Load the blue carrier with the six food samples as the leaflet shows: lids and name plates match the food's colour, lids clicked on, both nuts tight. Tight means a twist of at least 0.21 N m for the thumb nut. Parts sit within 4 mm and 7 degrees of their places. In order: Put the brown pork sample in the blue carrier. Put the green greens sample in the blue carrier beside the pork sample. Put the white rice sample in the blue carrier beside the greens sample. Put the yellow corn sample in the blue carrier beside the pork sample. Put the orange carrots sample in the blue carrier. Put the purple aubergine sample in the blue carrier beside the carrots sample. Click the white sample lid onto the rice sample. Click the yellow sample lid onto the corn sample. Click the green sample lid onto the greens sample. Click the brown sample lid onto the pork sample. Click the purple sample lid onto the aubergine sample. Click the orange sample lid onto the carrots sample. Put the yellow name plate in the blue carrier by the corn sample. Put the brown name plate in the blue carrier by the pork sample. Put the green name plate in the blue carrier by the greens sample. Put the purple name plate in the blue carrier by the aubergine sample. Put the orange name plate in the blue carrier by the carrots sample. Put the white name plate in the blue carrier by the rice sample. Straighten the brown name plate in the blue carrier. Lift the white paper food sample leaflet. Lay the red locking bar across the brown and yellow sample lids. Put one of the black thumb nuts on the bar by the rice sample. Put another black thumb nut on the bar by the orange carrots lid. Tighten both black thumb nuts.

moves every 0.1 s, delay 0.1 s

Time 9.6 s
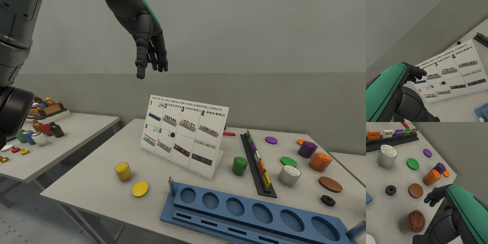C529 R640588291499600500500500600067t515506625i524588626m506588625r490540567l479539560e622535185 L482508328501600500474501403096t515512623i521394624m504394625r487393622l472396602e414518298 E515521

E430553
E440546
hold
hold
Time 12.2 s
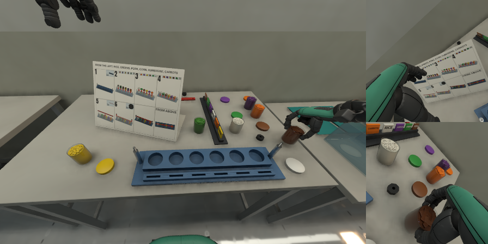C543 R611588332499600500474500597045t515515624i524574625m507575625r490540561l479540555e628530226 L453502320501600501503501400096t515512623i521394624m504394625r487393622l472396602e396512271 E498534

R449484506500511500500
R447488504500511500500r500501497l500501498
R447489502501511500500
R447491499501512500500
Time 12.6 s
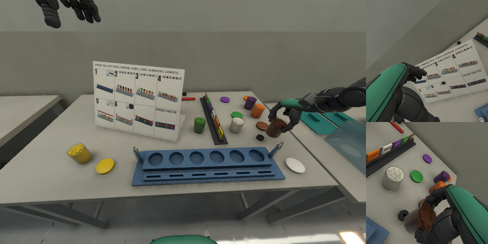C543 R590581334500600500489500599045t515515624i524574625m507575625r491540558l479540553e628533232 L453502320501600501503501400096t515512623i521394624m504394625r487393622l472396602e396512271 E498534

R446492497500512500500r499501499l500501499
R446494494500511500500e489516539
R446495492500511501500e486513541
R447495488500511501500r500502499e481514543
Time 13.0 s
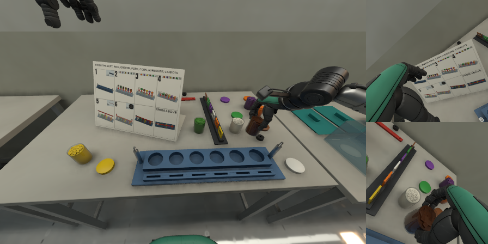C543 R565578333500600500507500600045t515515624i524574625m507575625r490542557l478542552e623542250 L453502320501600501503501400096t515512623i521394624m504394625r487393622l472396602e396512271 E498534

R447497485500511500500
R448497482500511500500
R449499479499511500500
R451499477499511501500e463510543
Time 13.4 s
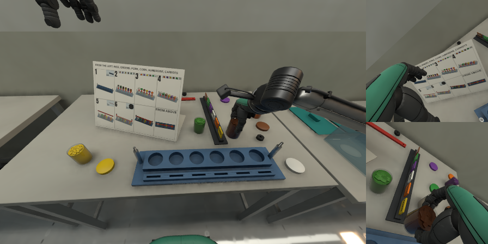C543 R546577327500600500521500598045t515515624i524574625m507575625r490543556l478542551e616547265 L453502320501600501503501400096t515512623i521394624m504394625r487393622l472396602e396512271 E498534

R451500475500510501500e461498541
R452501473500510500500e458487540
R454502472499510500500e456476537
R460505475499509500500e459470530
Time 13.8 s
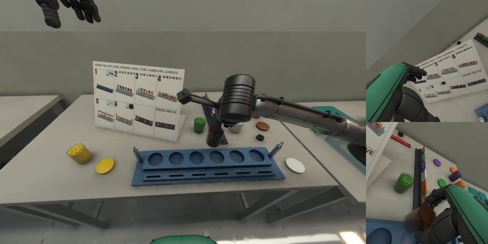C543 R525577317500600500536500593045t515515624i524574625m507575625r490543556l478542551e599547282 L453502320501600501503501400096t515512623i521394624m504394625r487393622l472396602e396512271 E498534

R468507479499508500500e465471522
R482505487e479483512
R494501495500502501500e493494503
hold
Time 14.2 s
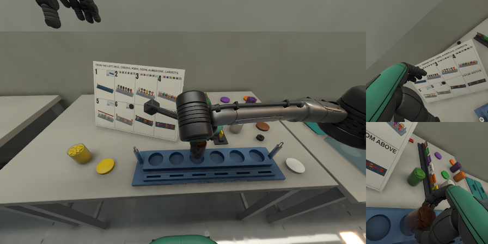C543 R512580308501600500546500589045t515515624i524574625m507575625r490543556l478542551e585537292 L453502320501600501503501400096t515512623i521394624m504394625r487393622l472396602e396512271 E498534

hold
R502510500499500500500e503498499
R503518501e504494498
R503518501e503494499
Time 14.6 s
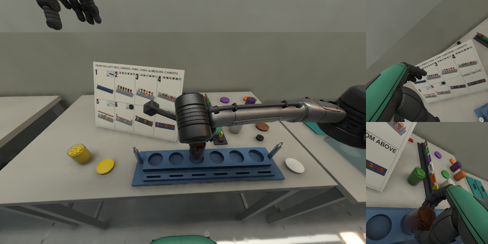C542 R513583309500600500547500588045t515515624i524574625m507575625r490543556l478542551e586536292 L453503320501600501503501400096t515512623i521394624m504394625r487393622l472396602e396512271 E498534

R501513500e501494500
R500515499e499494501
R499515499500499500500e498493500
R500511499e498496500
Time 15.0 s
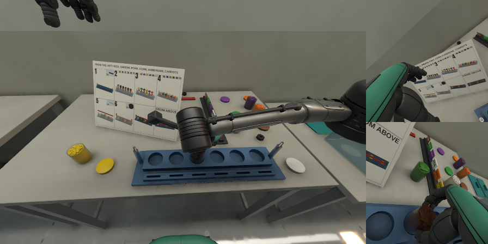C543 R513589309500600500547500588045t515515624i524574625m507575625r490543556l478542551e586534291 L453502320501600501503501400096t515512623i521394624m504394625r487393622l472396602e396512271 E498534

R500503500e499497500
hold
hold
Rt501513498i499493499m499493498
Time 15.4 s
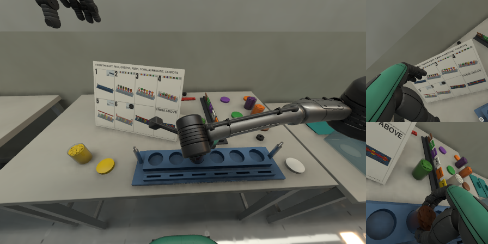C543 R513591309500600500547500589045t515515624i524574625m507575625r490543556l478542551e586532292 L453502320501600501503501400096t515512623i521394624m504394625r487393622l472396602e396512271 E498534

Rt500505500i500498500m500498500e499494500
Rt500499500i500501500m500501500
R500498499t500499500i500502500m500502500
R500487499t500499500i500502500m500502500e499482498
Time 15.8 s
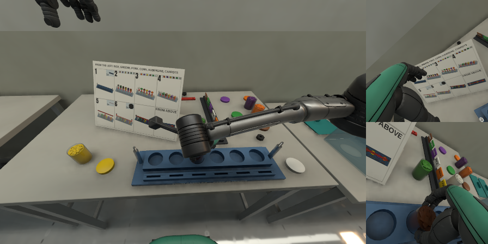C543 R513591309500600500547500588048t515513624i524575625m506576625r490543556l478542551e586531292 L453502320501600501503501400096t515512623i521394624m504394625r487393622l472396602e396512271 E498534

R500475501500499500500t500501500i499500500m501500500e500469496
R501470507500495500500t500497500i500503500m500503500e506470492
R503474515499490500500t500492500i500510500m500510500r500499502l500499503
R505479531500483500500i500511500m500511500r500498506
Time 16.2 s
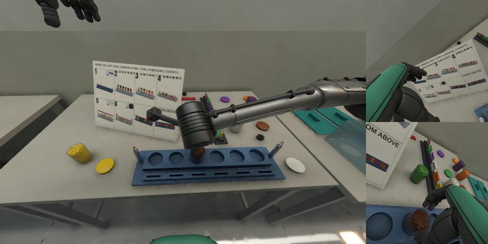C543 R514582311500600499542500591052t515511624i523578625m507579625r490543556l478542551e588520289 L453502320501600501503501400096t515512623i521394624m504394625r487393622l472396602e396512271 E498534

R507488543500477500500t500496500r500499504l501497504
R509494550500474500500i500503500m500503500r500497504l501498503
R509499552500474500500r500498504l501499503e522506487
R509503552501474501500e514508491
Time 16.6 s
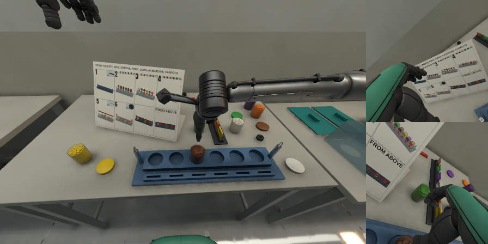C543 R516578328501600498511502599068t515505624i523588625m507588625r490540562l479539556e597522283 L453502320501600501503501400096t515512623i521394624m504394625r487393622l472396602e396512271 E498534

R508507551501475501500l500500502e511510494
R508512543501478501500r500501502
R506514533501481501500l500500502
R503511518501489501500
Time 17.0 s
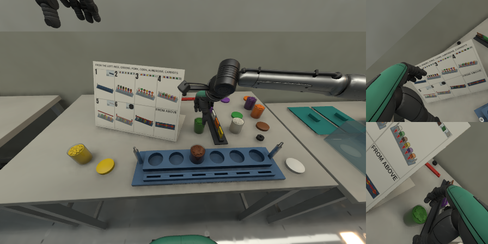C543 R519580346500600498481502598068t515505624i524588625m507588625r490540565l479539558e600525282 L453502320501600501503501400096t515512623i521394624m504394625r487393622l472396602e396512271 E498534

R501504507501496500500
R500501500
hold
hold
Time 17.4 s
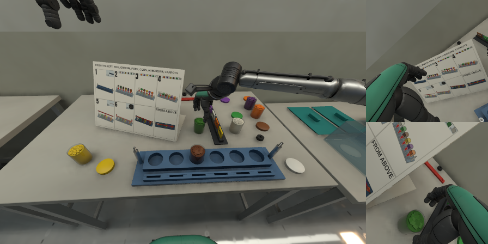C543 R520583351500600499471501596068t515505624i524588625m507588625r490540566l479539560e600527282 L453502320501600501503501400096t515512623i521394624m504394625r487393622l472396602e396512271 E498534

hold
R500512500500500501500
R500524500
R500528499
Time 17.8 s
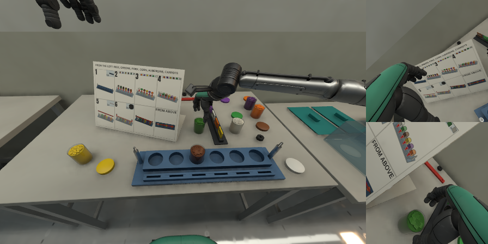C542 R520586351500600499471501596068t515505624i524588625m507588625r490540566l479539560e600529283 L453502320501600501503501400096t515512623i521394624m504394625r487393622l472396602e396512271 E498534

R500524499t500503500i500498500m500497500
R500517499t500509500i500492500m500492500
R500509500t500512500i500488500m500488500e499500501
R500504500t500511500i500488500m500488500
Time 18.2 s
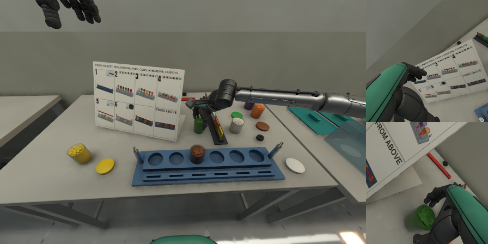C543 R520595350499600499471501596057t515511624i524583626m507583625r490540566l479539560e600532283 L453502320501600501503501400096t515512623i521394624m504394625r487393622l472396602e396512271 E498534

Rt500510500i500489500m500489500
Rt500502500i500499500m500499500
Rt501509498i499498499m499498498r500500498l500501498
Rt502517497i499495498m499495497r500500497l501500497
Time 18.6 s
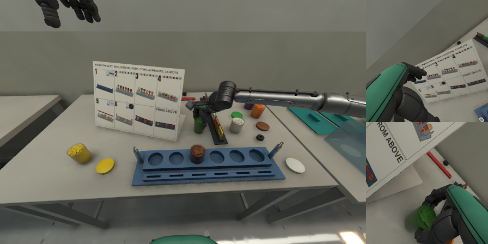C543 R520595350499600499471501596047t515514625i524576626m507576626r490540566l479539560e600532283 L453502320501600501503501400096t515512623i521394624m504394625r487393622l472396602e396512271 E498534

R500498500t502517497i499493499m500493498r500500497l501500497
R499485499t501517497i499490499m500491498r500500497l501501497
R497471496r500500497l501500498
R491461485m500491498r500500497l500500498
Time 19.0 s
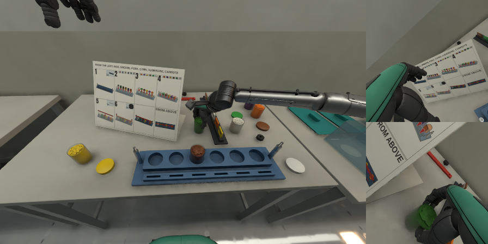C543 R520592350499600499471501596046t515516624i523577625m506577625r490540562l479540556e600530282 L453502320501600501503500400096t515512623i521394624m504394625r487393622l472396602e396512271 E498534

R484459473r500500497l500500498
R478464463e498483499
R475472458r500501497l500501498e495483501
R473480454e492483503
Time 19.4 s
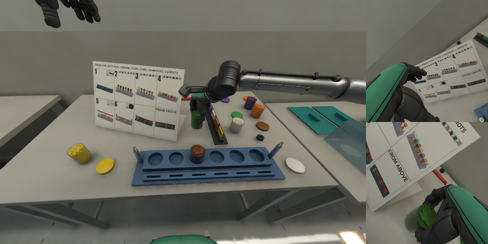C543 R514578341499600499471500596045t515516624i523577625m506577625r490540559l479540553e600525282 L453502320501600501503501400096t515512623i521394624m504394625r487393622l472396602e396512271 E498534

R472485453
R471489452r499501499l500501499
R471494452
R475501458
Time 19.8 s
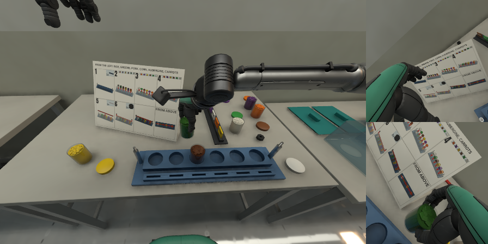C543 R503572321500600499471501596045t515516624i523577625m506577625r490541557l479541552e595519284 L453502320501600501503501400096t515512623i521394624m504394625r487393622l472396602e396512271 E498534

R481507467t500517497r500502499e481496510
R489506482e487495505
R496502494e495498502
hold
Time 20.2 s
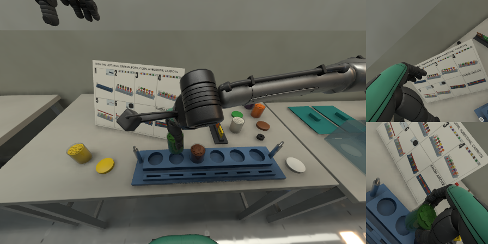C543 R495573308500600499471501596045t515516624i523577625m506577625r490543556l478541551e588517288 L453502320501600500503500400096t515512623i521394624m504394625r487393622l472396602e396512271 E498534

hold
R501509499499500501500
R500520499499500502500
R501528499
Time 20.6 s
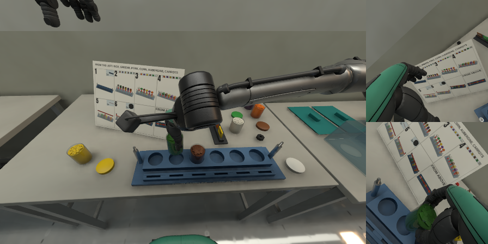C543 R494575308499600498471501596045t515516624i523577625m506577625r490543556l478541551e588518288 L453502320501600501503501400096t515512623i521394624m504394625r487393622l472396602e396512271 E498534

R501528500500500502500
R501522500e500508501
R500515500e499504501
R500513499
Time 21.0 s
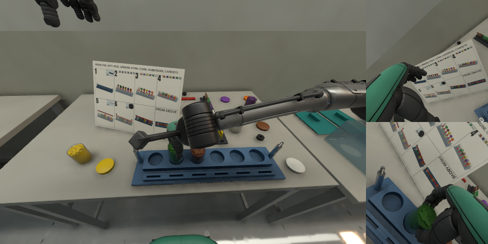C543 R495586307497600498471501596045t515516624i523577625m506577625r490543556l478541551e588524289 L453502320501600501503501400096t515512623i521394624m504394625r487393622l472396602e396512271 E498534

R500517499
R500512500
hold
hold
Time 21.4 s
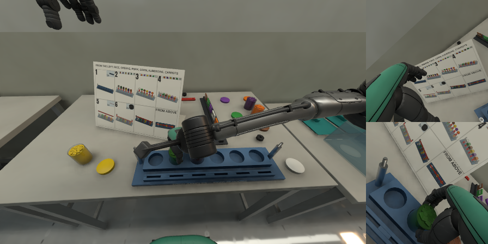C542 R495592308497600498471501596045t514516624i523577625m506577625r490543556l478541551e588527290 L453503320501600501503501400096t515512623i521394624m504394625r487393622l472396602e396512271 E498534

hold
Rt501513498i500493499m500494499
R500499499t500504500i500498500m500498500
Rt500499500i500501500m500501500
R500497500t500499500i500501500m500501500
R500486500t500498500i500502500m500502500
R502474501t501500500i499500500m500500499
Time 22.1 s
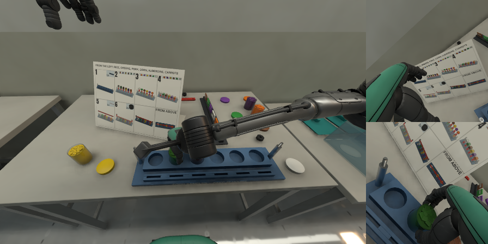C542 R495592307497600498471501596049t514514624i524578626m506578625r490543556l478541551e588526290 L453503320501600501503501400096t515512623i521394624m504394625r487393622l472396602e396512271 E498534

R508471505t500497500i500503500m500503500
R517475510t500492500i500509500m500509500r500499502l500499503
R530482519500500499500t500492500r500498506e530492480
R541488526m500506500r500499504l501497504
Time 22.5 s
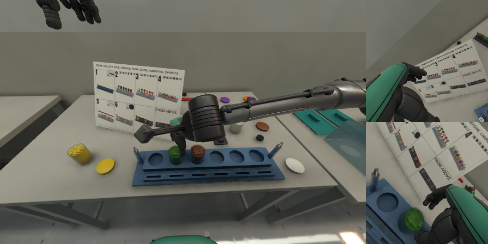C542 R498581310497600498471501596057t514511624i523583626m506583625r490543556l478541552e593523287 L453503320501600501503501400096t515512623i521394624m504394625r487393622l472396602e396512271 E498534

R547493529r500497504l501499504
R548496530500501499500r500498504l501499504
R547498530
R546499529500500499500r500500502l500500502
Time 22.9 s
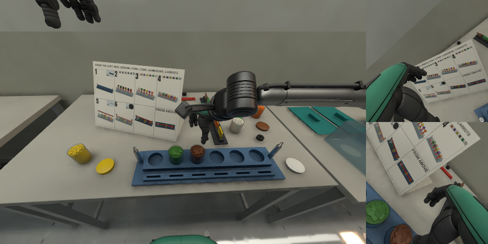C543 R516577321497600498471501596067t514505624i523588626m507588625r490540563l479539557e607524275 L453502320501600501503501400096t515512623i521394624m504394625r487393622l472396602e396512271 E498534

R547500530r500500502e520506475
R547501530501500499500e517504477
R547502530r500501501
R547503529
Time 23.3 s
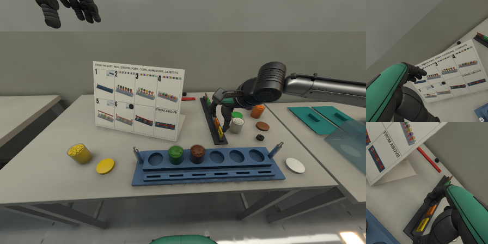C543 R535577333498600498471501596068t514505624i523588626m507588625r490539565l479539559e616526265 L453502320501600501503501400096t515512623i521394624m504394625r487393622l472396602e396512271 E498534

R547504529500500499500
R545506529
R539510525
R532511520501500499500
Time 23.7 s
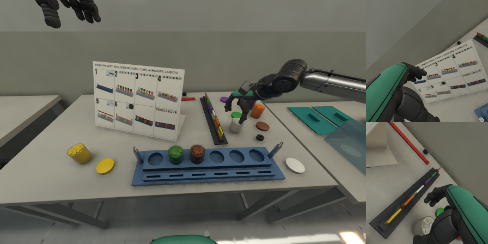C543 R557580347499600499471501596068t514505624i523588626m507588625r490540566l479539559e620530259 L453502320501600501503501400096t515512623i521394624m504394625r487393622l472396602e396512271 E498534

R518507511
R506502504
R500500500
hold
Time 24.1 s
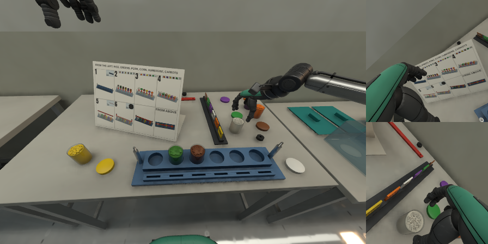C543 R564582351500600499471501596068t514505624i523588626m507588625r490540566l479539559e620531259 L453502320501600501503501400096t515512623i521394624m504394625r487393622l472396602e396512271 E498534

hold
hold
R499512499
R498524498e499502502
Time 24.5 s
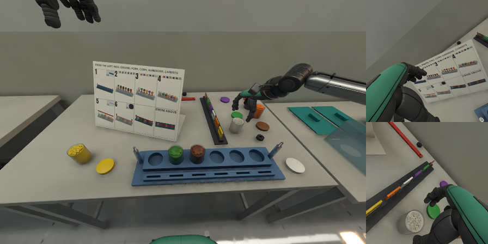C543 R563584351500600500471500596068t514505624i523588626m507588625r490540566l479539559e620531259 L453502320501600501503501400096t515512623i521394624m504394625r487393622l472396602e396512271 E498534

R498529498
R499523500t501504500i500498500m500497500
R500517500t501509500i500493500m500492500
R500509500t500513500i500489500m500488500
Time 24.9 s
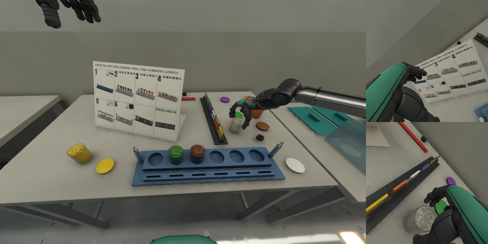C543 R563594351500600499471501596064t515507624i523587626m506587625r490540566l479539559e620532259 L453502320501600501503501400096t515512623i521394624m504394625r487393622l472396602e396512271 E498534

R500504499t500512500i500489500m500488500
Rt500501500i500488500m500489500
Rt500502500i500500499m500499500
Rt501511499i500500499m500498499r500500498l500501498
